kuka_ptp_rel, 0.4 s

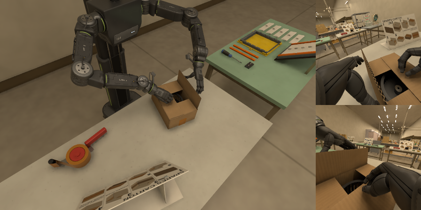R joints 74 46 -102 103 13 -26 117, 566 -69 126, 14 62 -77, 98 0 18, 4, tips 12 31 105, 18 48 105, 4 48 106, -10 47 102, -23 50 92. L joints 83 33 -97 77 102 -33 23, 614 49 165, -20 -46 -87, -93 38 1, 81, tips 13 31 89, 18 -110 89, 4 -110 91, -10 -111 88, -26 -105 71. Torso joints 776. Base. Camera 955 -636 893, -40 48 -78, 73 68 4

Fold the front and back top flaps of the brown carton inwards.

R: PTP_REL {A1 -0.02, A2 0.06, A3 0.01, A4 -0.05, A5 -0.01, A6 0.13, A7 0.00}
R: SET_ring({ring_x -0.9, ring_y 0.6, ring_z -0.1})
L: PTP_REL {A1 1.24, A2 -3.85, A3 -4.38, A4 2.61, A5 -7.48, A6 4.17, A7 11.45}
SET_base({forward 0.0, left 0.1, turn_left 0.04})
